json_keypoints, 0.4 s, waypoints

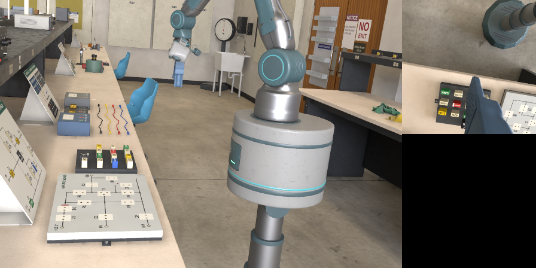R 346 -335 339, 0 0 -100, 0 100 0, 90. Base. Camera 498 1468 597, -14 -96 -24, -99 12 9
{"arm": {"points": [346.6, -335.1, 458.9, 346.4, -390.0, 338.8, 346.3, -280.0, 339.0]}, "base": [0.0, 0.0, 0.000]}

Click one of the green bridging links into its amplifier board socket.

{"arm": {"points": [385.2, -411.0, 373.0, 397.6, -501.0, 277.3, 403.4, -396.7, 243.1]}, "base": [0.0, 0.1, 0.000]}
